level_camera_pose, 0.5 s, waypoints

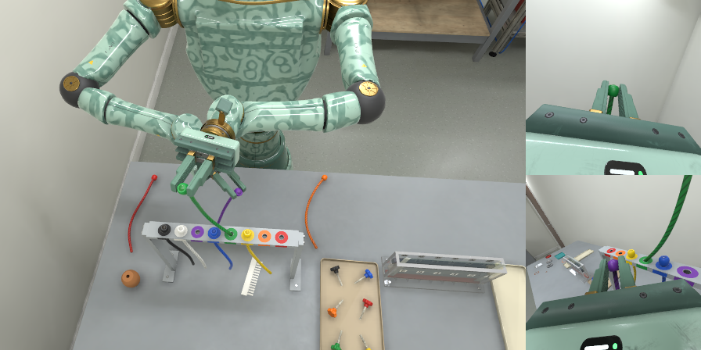R -65 738 395, 65 13 -75, -76 0 -65, 18. L -134 518 286, -30 -25 -92, -95 0 31, 18. Base. Camera 1109, 0 86 51, 100 0 0
R484685349565513425424500435018 L467629321470475408405500531018 B500500500

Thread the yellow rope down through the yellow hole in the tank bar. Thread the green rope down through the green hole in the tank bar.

R484685349565513425424500435000 L473630320470475408405500531000
